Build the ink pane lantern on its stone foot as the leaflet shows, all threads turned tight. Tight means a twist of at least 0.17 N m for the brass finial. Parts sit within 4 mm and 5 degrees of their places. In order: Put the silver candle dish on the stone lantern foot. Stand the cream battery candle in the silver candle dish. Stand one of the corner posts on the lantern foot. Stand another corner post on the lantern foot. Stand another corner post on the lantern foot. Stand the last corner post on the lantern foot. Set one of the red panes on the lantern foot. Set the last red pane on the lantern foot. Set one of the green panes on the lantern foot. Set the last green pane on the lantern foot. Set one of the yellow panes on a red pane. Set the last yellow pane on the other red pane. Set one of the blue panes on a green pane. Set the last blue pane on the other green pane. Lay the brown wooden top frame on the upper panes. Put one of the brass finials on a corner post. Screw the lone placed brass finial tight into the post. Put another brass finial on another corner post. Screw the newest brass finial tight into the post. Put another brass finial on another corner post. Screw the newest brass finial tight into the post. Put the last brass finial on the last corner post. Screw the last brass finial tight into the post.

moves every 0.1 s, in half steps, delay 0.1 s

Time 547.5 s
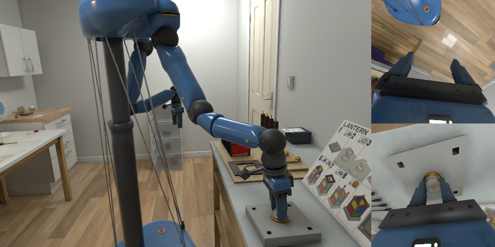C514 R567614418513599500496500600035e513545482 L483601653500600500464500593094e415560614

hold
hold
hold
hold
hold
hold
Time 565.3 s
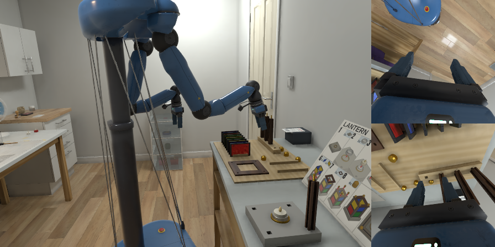C514 R604591584526596501495500600045e519553548 L483601653500600500464500593094e415560614

R528504528
R523502508
R514500500
hold
hold
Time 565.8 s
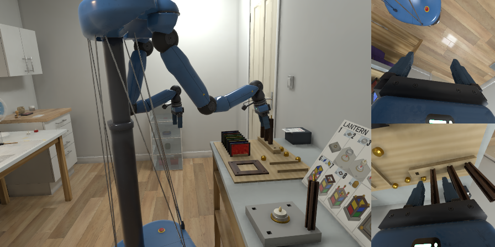C514 R610592588526596502495500600045e524550551 L483601653500600500464500593094e415560614

hold
hold
R518504501499500501500
R537506500
R544506501
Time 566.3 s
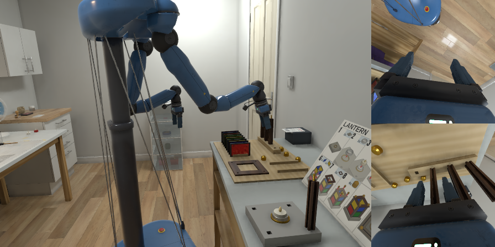C514 R613593588526597501495500600045e528548552 L483601653500600500464500593094e415560614

R538506501
R521502501
hold
R500498500500500500500
R500498500500500500460
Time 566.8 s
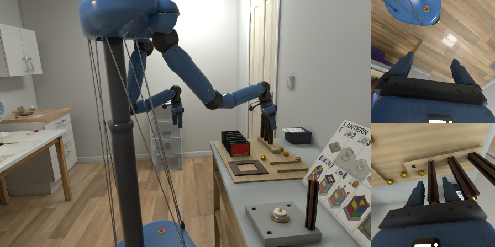C514 R619594588525597501495500600045e532544553 L483601653500600500464500593094e415560614

R500498500500500500460
R500500500500500500460
R500500500500500500461
hold
hold
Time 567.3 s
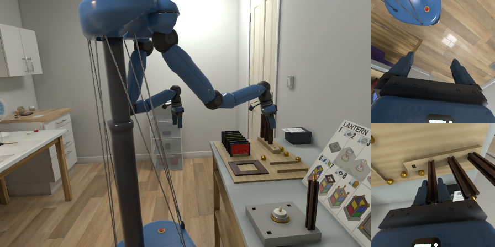C514 R619594588525597501495500600023e532544553 L483601653500600500464500593094e415560614

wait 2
R500470500
R500440497
R494430480
R488436458
R483460427
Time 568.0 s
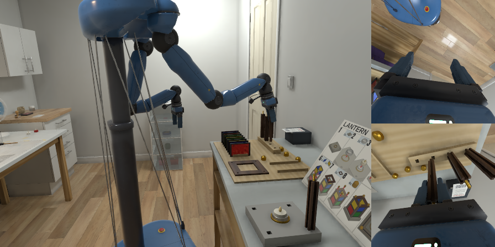C514 R618580584526597501495500600023e532545551 L483601653500600500464500593094e415560614

R478480403
R475494391
R475498391
R474500393499498501500
R474500393
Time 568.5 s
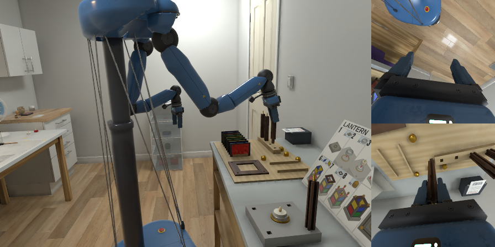C514 R611577555525597502494500600023e525552538 L483601652500600500464500593094e415560614

R474500393
R475500394500500500500
R475498394
R475498394
R474500393
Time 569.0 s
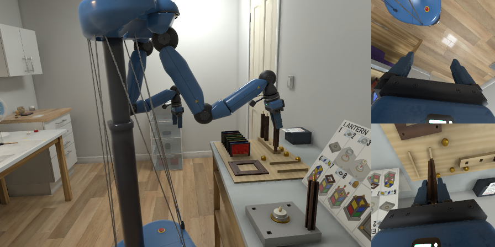C514 R604577525525597502494500600023e518556527 L483601653500600500464500593094e415560614

R475498394
R475498394499498501500
R475498394
R475498394
R475498394500500500500
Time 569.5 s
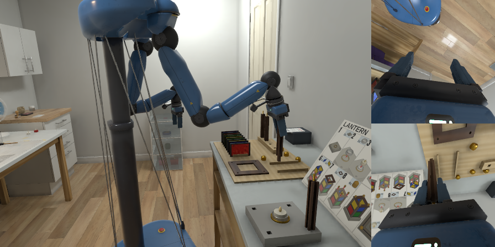C514 R597577495525597502493500600023e515557516 L483601653500600500464500593094e415560614

R475498391
R475498391
R475498394
R475500394
R475498394
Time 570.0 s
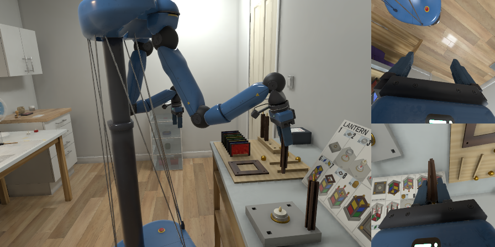C514 R590577465525597502493499600023e516554504 L483601653500600500464500593094e415560614

R475498394
R475500397499498501500
R478502405
R481512425499500499500
R487522448
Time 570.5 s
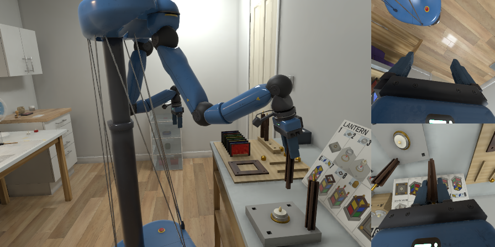C514 R584578438525597503492499600023e517548491 L483601652500600500464500593094e415560614

R491524472
R497520489
R499512499
hold
hold
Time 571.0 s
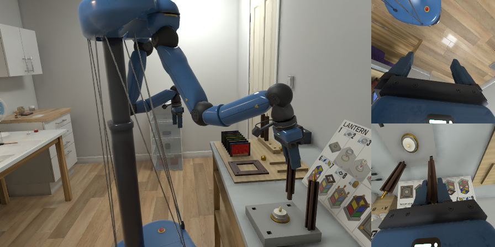C514 R583582435525597502492500600023e516548490 L483601653500600500464500593094e415560614

hold
R500500500
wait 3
R500500500
R500506500
R500510500
R500510500
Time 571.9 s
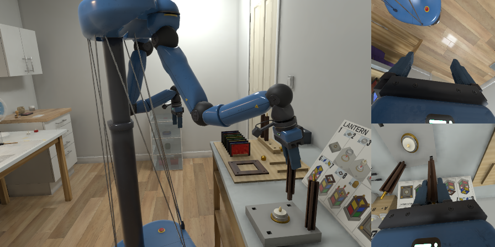C514 R583583435525597502492500600023e516548490 L483601653500600500464500593094e415560614

R500508500
R499510501
R499510501500498500500
R499510501
R500510500
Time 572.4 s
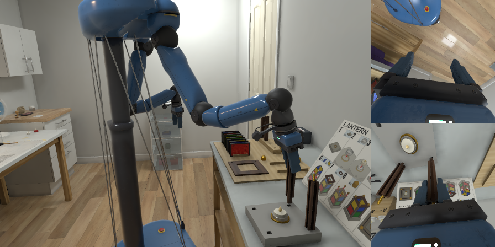C514 R583586435525597502491500600023e515549490 L483601653500600500464500593094e415560614

R500510500
R500510500
R500510500
R500510500
R497510500
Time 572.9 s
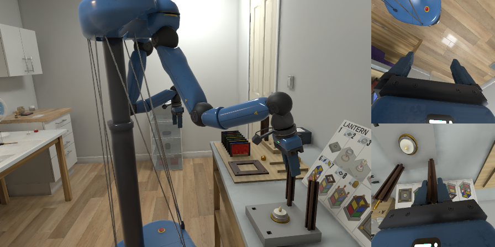C514 R583589435525597502491500600023e515549491 L483601653500600500464500593094e415560614

R497508500
R500508500
R500510500
R500510500
R500510500
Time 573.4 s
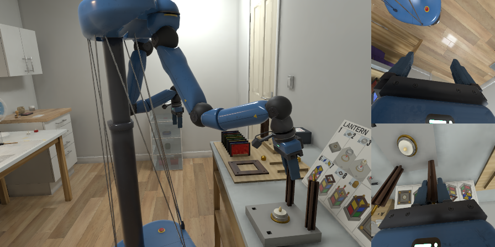C514 R583592435525597502491500600023e515549491 L483601653500600500464500593094e415560614

R500510500
R499506501
hold
hold
R500500500
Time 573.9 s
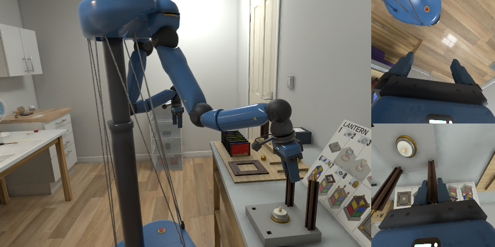C514 R583594435525597502491500600023e514550491 L483601653500600500464500593094e415560614

hold
R500500500500500500519
hold
hold
hold
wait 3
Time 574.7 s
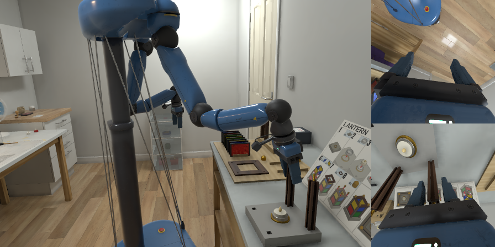C514 R583594435525597502491500600042e514550491 L483601653500600500464500593094e415560614

hold
R475494497
R449490498500500500503
R446492509
R458492526
R472496560
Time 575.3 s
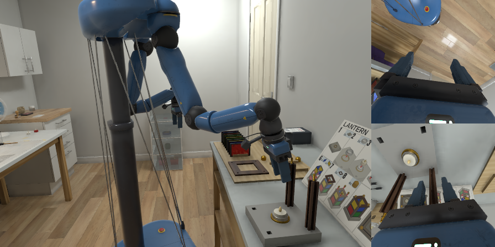C514 R573592437525597502491500600045e508554495 L483601652500600500464500593094e415560614

R482498589
R488500603
R492500608501502501500
R495500608
R496500606
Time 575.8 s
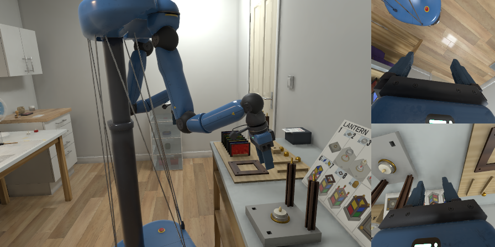C514 R570592464525597502492500600045e498562513 L483601653500600500464500593094e415560614

R498500607
R502500609
R508500609
R512500607501500499500
R516500606
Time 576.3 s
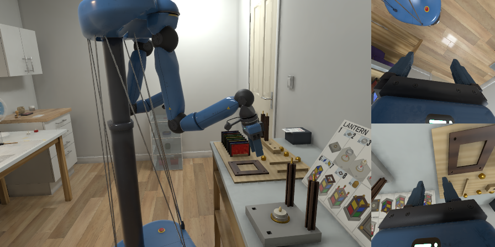C514 R571592494525597501492501600045e488564524 L483601653500600500464500593094e415560614

R520500605
R529500602
R537500602500502500500
R545500600
R547498597
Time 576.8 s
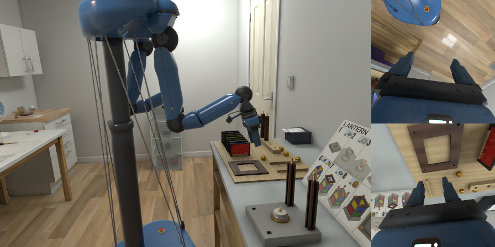C514 R579592523525597501493501600045e490564528 L483601653500600500464500593094e415560614

R546500599503500500500
R543500599
R539498600
R537498602
R535498604
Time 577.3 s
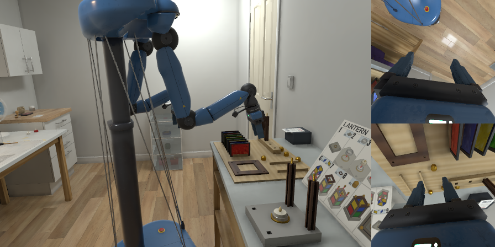C514 R590592551525597501494500600045e502562533 L483601653500600500464500593094e415560614

R530498603501502499500
R528498603
R526498604
R525498606
R522500606
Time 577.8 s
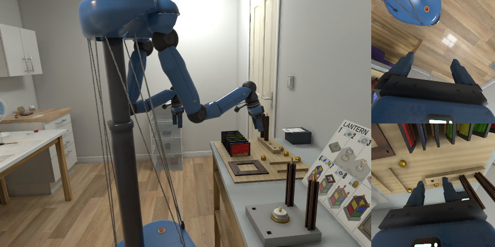C514 R598592580526597501495500600045e514557545 L483601653500600500464500593094e415560614

R522500600
R522498592500500500500
R529500573
R533502552
R530502527
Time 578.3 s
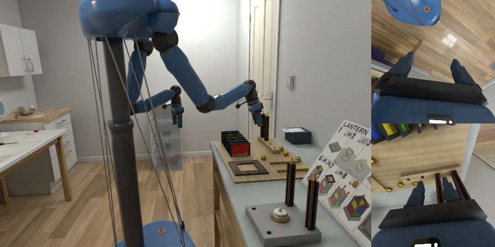C514 R605592603525597501495501600045e525547558 L483601653500600500464500593094e415560614

R523502508
R514502500
hold
hold
hold
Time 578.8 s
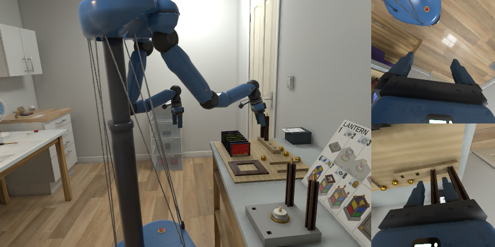C514 R608593604526597501495500600045e527545560 L483601653500600500464500593094e415560614

hold
R520502500
R538504501500502500500
R544504501
R540504500
R524500498501500499500
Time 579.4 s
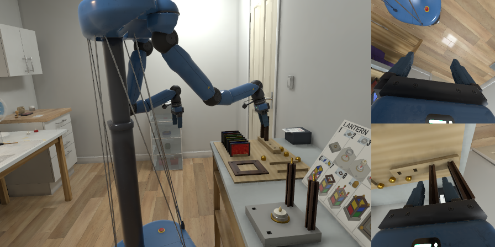C514 R616594604525597501496500600045e534539562 L483601653500600500464500593094e415560614

hold
R499498501
R499498501500500500460
R500500500500500500460
R500500500500500500460
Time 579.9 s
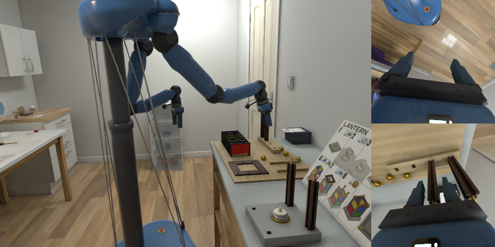C514 R618593604526597501496500600045e535538562 L483601653500600500464500593094e415560614

hold
hold
R499500499500500500465
hold
R500500500
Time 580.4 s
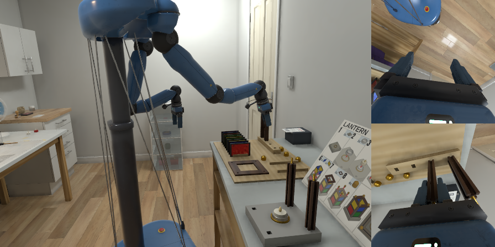C514 R618594604526597501496500600023e535539562 L483601653500600500464500593094e415560614

hold
hold
hold
hold
R500470500
R500442497
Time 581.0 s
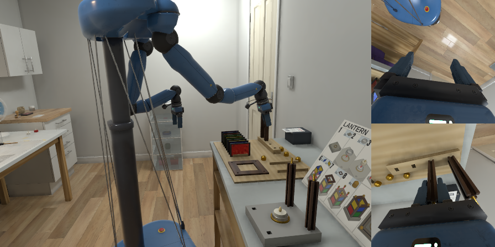C514 R618593604526597501496500600023e535538562 L483601653500600500464500593094e415560614

R494432483
R487438462
R477458432
R471480407
R470492397
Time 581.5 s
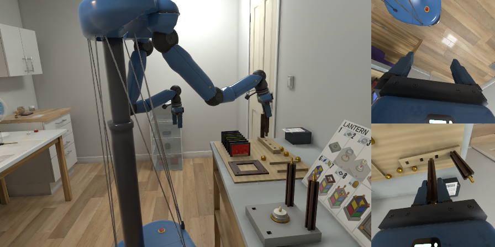C514 R614578594526596502495499600023e530545554 L483601653500600500464500593094e415560614

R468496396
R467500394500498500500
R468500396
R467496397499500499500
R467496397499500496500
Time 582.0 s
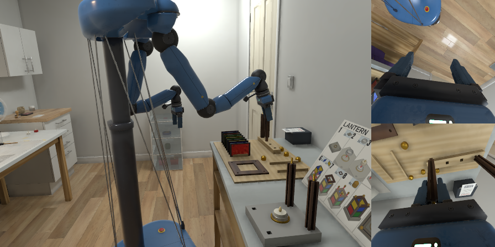C514 R606577565527596502494499600023e520555540 L483601653500600500464500593094e415560614

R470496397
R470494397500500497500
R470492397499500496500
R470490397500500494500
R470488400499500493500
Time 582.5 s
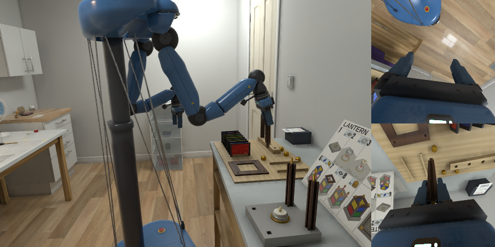C514 R597575536531595503494499600023e509560529 L483601653500600500464500593094e415560614

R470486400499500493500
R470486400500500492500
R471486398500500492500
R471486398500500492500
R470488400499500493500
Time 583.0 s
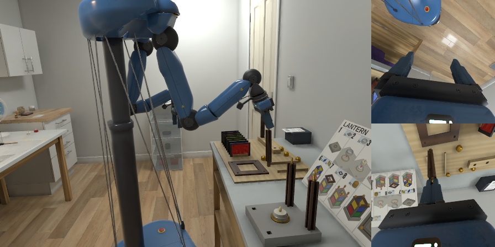C514 R589571508538592503493499600004e502562522 L483601653500600500464500593094e415560614

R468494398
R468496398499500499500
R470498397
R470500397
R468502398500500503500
